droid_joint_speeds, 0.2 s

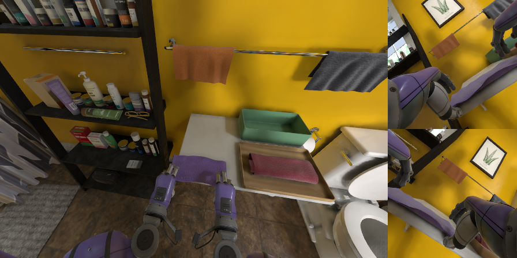R joints 30 32 -70 113 -74 -71 95, 403 -51 22, 74 0 -67, 67 0 74, 45, tips 15 17 124, 24 77 125, 6 77 125, -10 40 66. L joints 15 40 -51 118 -78 -57 100, 401 130 22, 74 0 -67, -67 0 -74, 45, tips 15 -17 124, 24 -77 126, 7 -77 126, -10 -41 66. Torso joints 411. Base. Head 9 45. Camera 174 13 534, 70 11 -70, 16 -99 0

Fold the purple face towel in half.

[-0.01, 0.01, 0.00, 0.03, -0.01, -0.01, -0.01, 0.53, 0.000, 0.000, 0.000, 0.000, 0.000, 0.000, 0.000, 0.000, 0.000, 0.000, 0.000, 0.000, -0.02, 0.01, 0.00, 0.00, -0.02, -0.01, 0.02, 0.54, 0.000, 0.000, 0.000, 0.000, 0.000, 0.000, 0.000, 0.000, 0.000, 0.000, 0.000, 0.000, 0.000, 0.000, 0.000, 0.00, 0.00, 0.00]
